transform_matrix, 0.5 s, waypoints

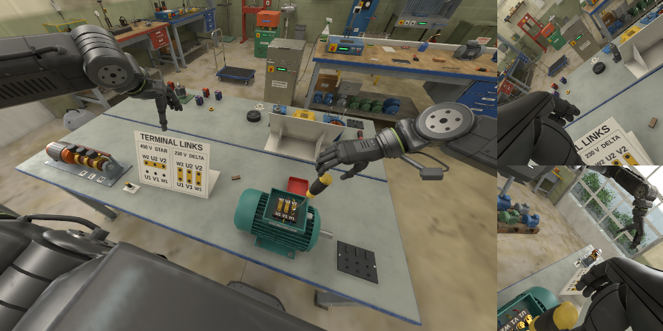R 436 -92 464, 0 21 -98, -25 95 20, 50, tips 13 8 104, 18 71 105, 4 70 105, -10 71 102, -23 73 92. L 443 370 528, 0 0 -100, -98 -21 0, 81, tips 13 10 103, 18 -89 104, 3 -90 105, -11 -90 102, -24 -88 86. Base. Camera 126 26 802, 61 21 -77, 33 -94 0
right matrix: -0.969 -0.245 -0.002 0.436 -0.240 0.948 0.207 -0.092 -0.049 0.201 -0.978 0.464; gripper: 0.050; thumb: 0.013 0.008 0.104; index: 0.018 0.071 0.105; middle: 0.004 0.070 0.105; ring: -0.010 0.071 0.102; little: -0.023 0.073 0.092
left matrix: 0.209 -0.978 -0.001 0.443 -0.978 -0.209 0.000 0.370 0.000 0.001 -1.000 0.528; gripper: 0.081; thumb: 0.013 0.010 0.103; index: 0.018 -0.089 0.104; middle: 0.003 -0.090 0.105; ring: -0.011 -0.090 0.102; little: -0.024 -0.088 0.086
base: 0.000 0.000 0.000

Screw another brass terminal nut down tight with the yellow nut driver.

right matrix: -0.970 -0.245 -0.003 0.431 -0.240 0.948 0.207 -0.076 -0.048 0.201 -0.978 0.391; gripper: 0.051; middle: 0.004 0.071 0.105
left matrix: 0.209 -0.978 -0.001 0.443 -0.978 -0.209 -0.001 0.370 0.000 0.001 -1.000 0.528
